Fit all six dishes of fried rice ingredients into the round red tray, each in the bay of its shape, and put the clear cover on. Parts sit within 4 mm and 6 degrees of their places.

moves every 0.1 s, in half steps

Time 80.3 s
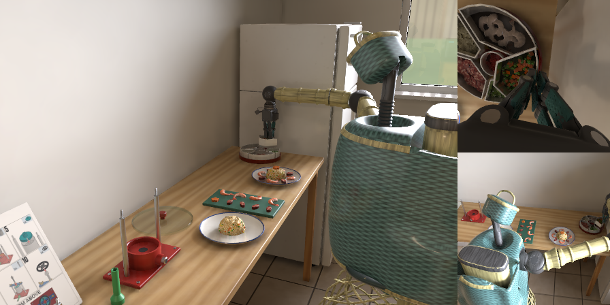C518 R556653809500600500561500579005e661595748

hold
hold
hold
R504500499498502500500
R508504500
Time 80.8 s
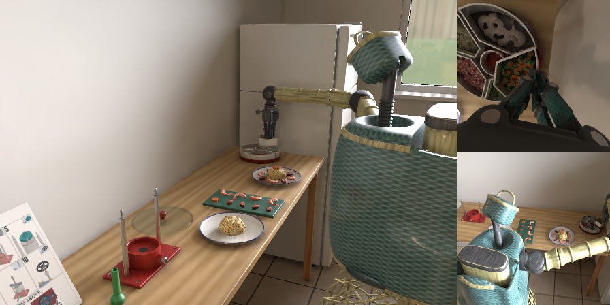C518 R556653809500600500561500579005e661595748

R511512502500502500500
R506520501
R502532498
R500538498
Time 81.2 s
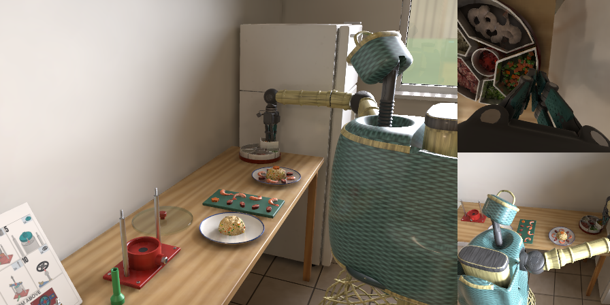C518 R558659809500600500562500578005e662596748

R500536498e501520504
R500528498e504516501
R502518500
R502508498
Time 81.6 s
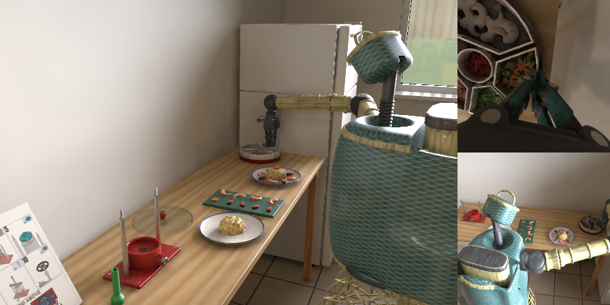C518 R558666810500600500562500578005e663599748

R497500496
hold
hold
hold
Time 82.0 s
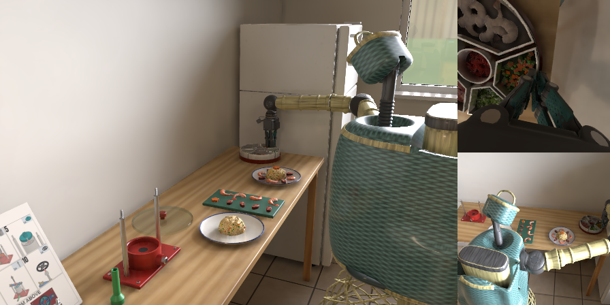C518 R558666809500600500562500578005e662599748

R500498498500502502515
hold
R500498498500500500500
hold
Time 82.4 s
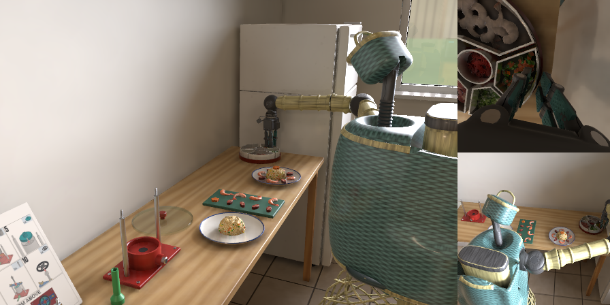C518 R558666809500600500563500578021e662599748

R502496500
R502482500
R502468498
R496456491
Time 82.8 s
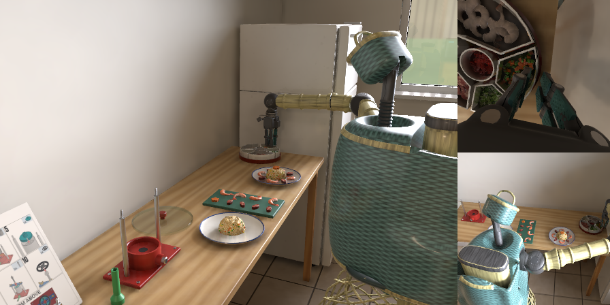C518 R558663809500600500563500578021e663598748

R490454482500500500527
R482468469
R477488458
R469498445e496502501
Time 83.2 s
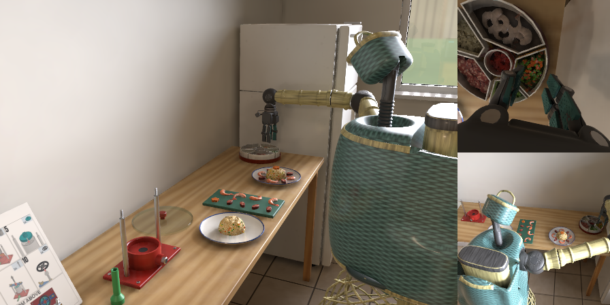C518 R555656803500600500563500578048e663595748

R462498434e494502501
R453500418e488496500
R446498405e482490500
R437496390500500500500e473486499
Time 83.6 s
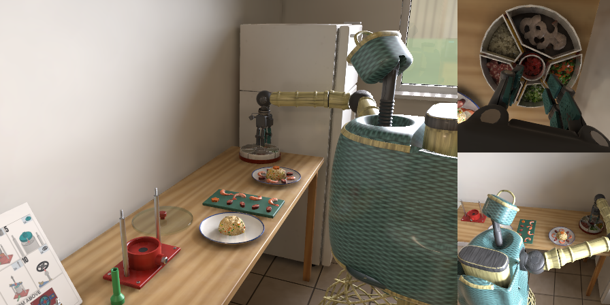C518 R545657786500600500563500578048e660594748

R433496379e463484499
R427500372e453480497
R424500368e446482497
R424498364e434480495
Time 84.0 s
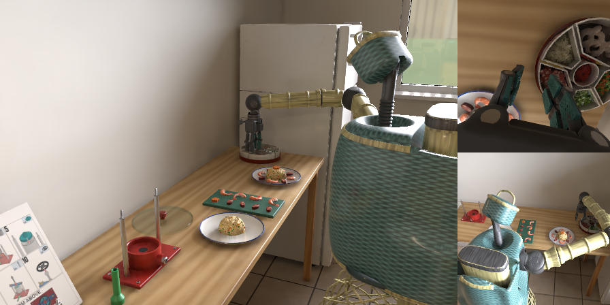C518 R532657762500600500563500578048e650590747

R424498364500500500500e429476492
R424500364e418476488
R421500363e411476483
R422498365e406478480
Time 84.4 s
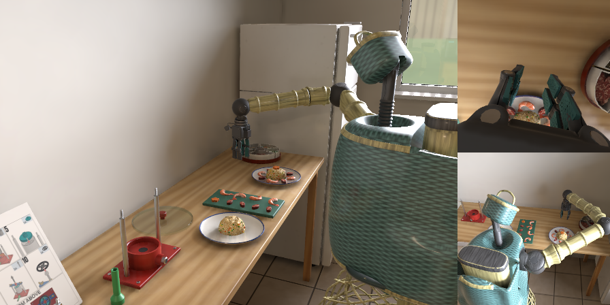C518 R513657728501600501563499578048e631585745

R422498365e403478475
R422498365498500502500e398478468
R424500364e396480462
R424500366e393484456
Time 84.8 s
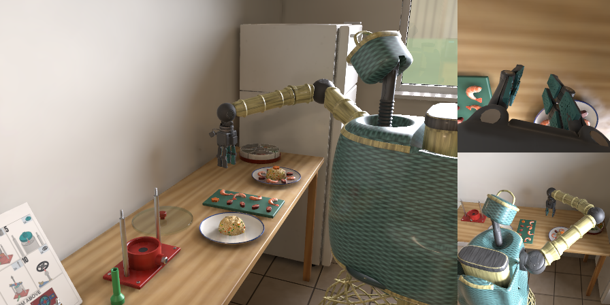C518 R498656702500600501563499578048e609580738

R424500366e392484448
R424500364e390490443
R422498365e391490434
R422498367e394492428
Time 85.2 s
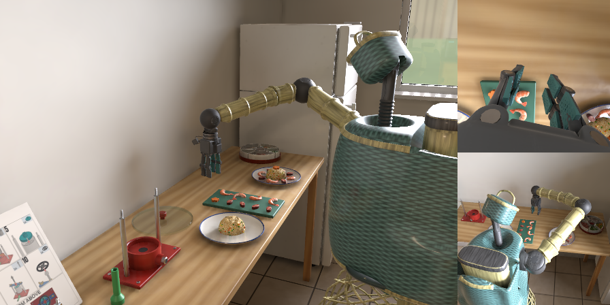C518 R479656668501600500563499578048e584577725

R424500366e396494421
R424500366e397500415
R424498366e402502410
R427498372e410504406
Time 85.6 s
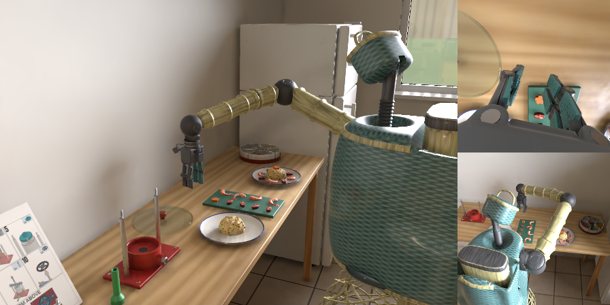C518 R463657639501600500563499578048e560576706

R431500379e420506406
R437500392e429510410
R444500405e441510418
R451498420e453508428
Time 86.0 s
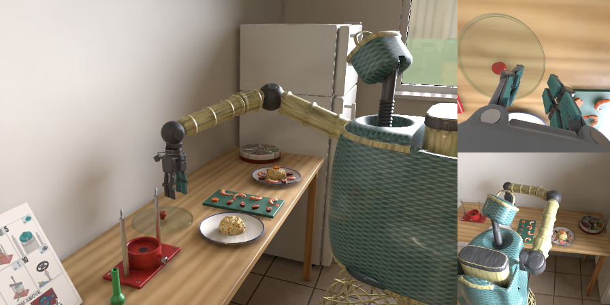C518 R449657614501600500563499578048e544578685

R459498431e461512438
R469500445
R476504460
R482510473
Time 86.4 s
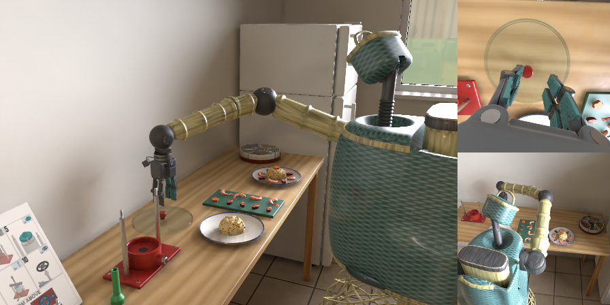C518 R442657601501600500563499578048e537580673

R489514484
R496514493
R500508500
hold
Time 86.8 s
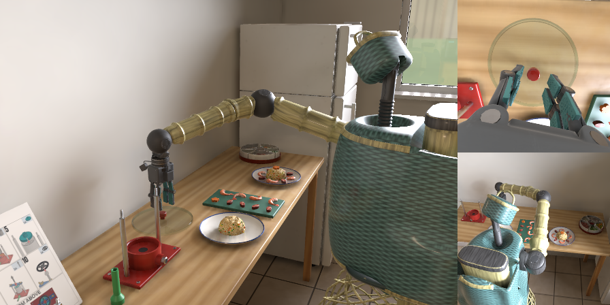C518 R440660599500600500563500578048e535582671

hold
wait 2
R500500502
R498502502
R498502502
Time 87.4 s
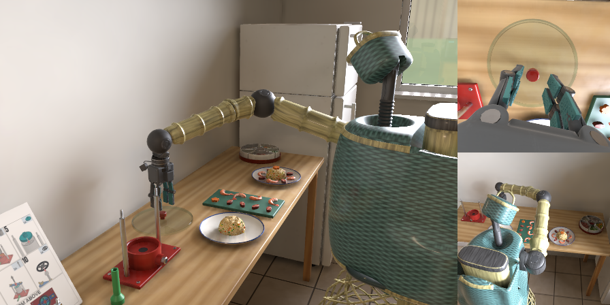C518 R440660599500600500563500578048e535582671

hold
hold
R496512499
R494528499e493518497
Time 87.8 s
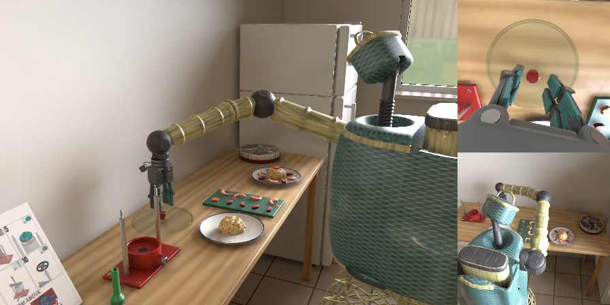C518 R439662599500600500563500578048e535582671

R494540499e492528500
R496542501
R500534498
R501522496500500502474
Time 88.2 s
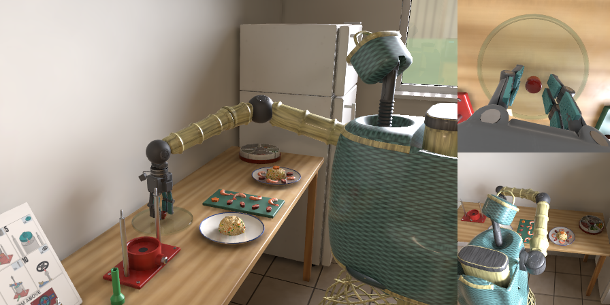C518 R439670599500600500563500578048e533587671

hold
R500502500500500500500
hold
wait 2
R500496500
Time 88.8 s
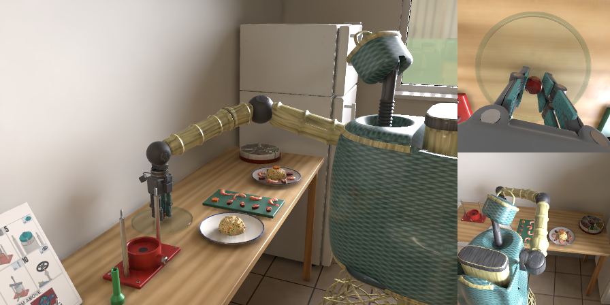C518 R439671599500600500563500578027e533588671

R500484500
R500466500
R502438502e509474502
R506420507e514466507
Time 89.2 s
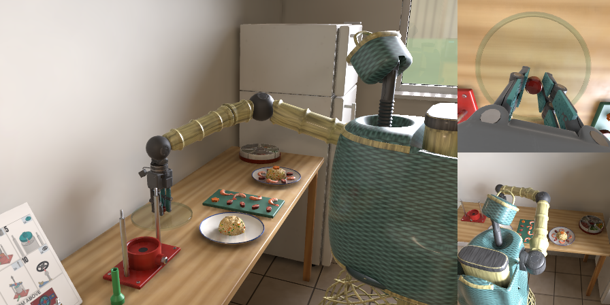C518 R439666599500600500563500578027e534584671

R512430518e517464515
R516448529e522470526
R523472544e527482542
R532490557e531490553
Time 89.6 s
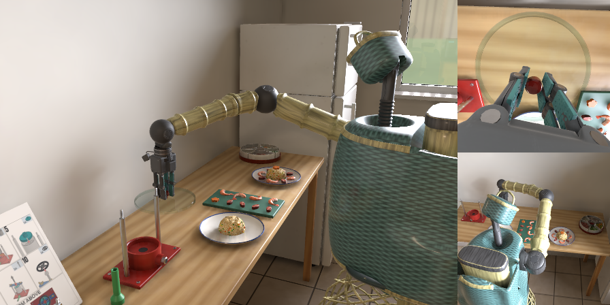C518 R442652604500600500563500578027e539578677

R539498572e540492565
R546500585e548490574
R552498598e559488582
R559498611e569492588
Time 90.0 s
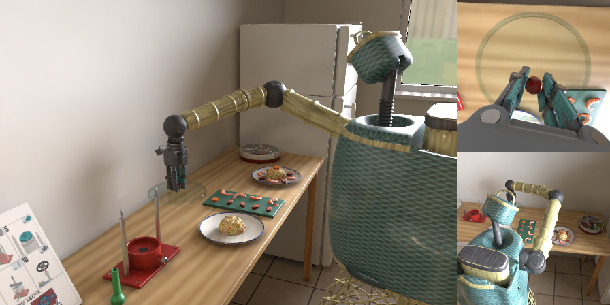C518 R452652624499600500563500578027e551575693

R565498621e580498594
R571498631e588498594
R574498634e596498591
R574498634e601502586
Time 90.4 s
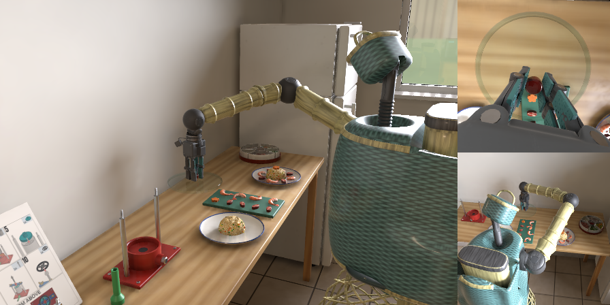C518 R468652652499600500563501578027e571575714

R574500636e602508579
R573500638e604510573
R572498636e605512565
R574496634e603514557
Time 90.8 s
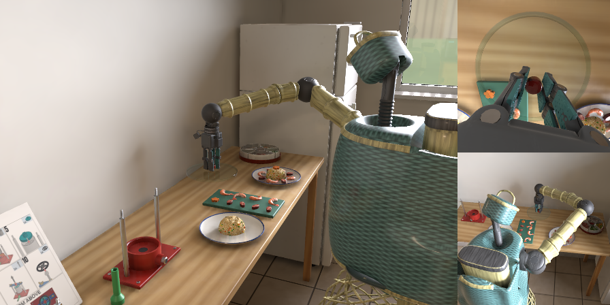C518 R484652682499600500563501578027e594577731

R574498634502500498500e604516550
R572498636e601520545
R572498636e597518538
R572498634e596518532
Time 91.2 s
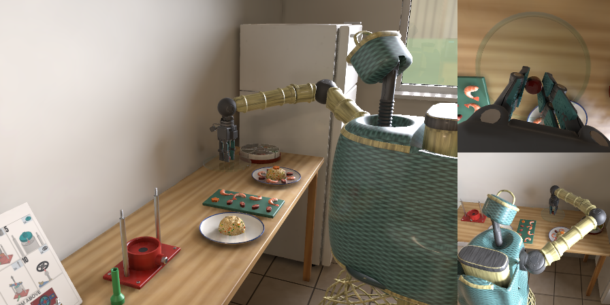C518 R500652712500600500563500578027e617581741

R572498634e593520526
R572498636e586522521
R574498634e581520516
R572498632e576522513
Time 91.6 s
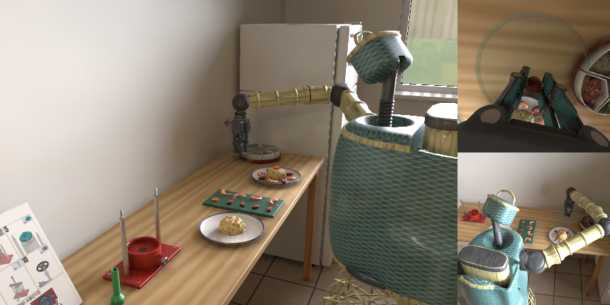C518 R516652742500600500563501578027e637586746

R569496629e565520509
R566498623e552514506
R559498611e540512504
R552496596e533514503
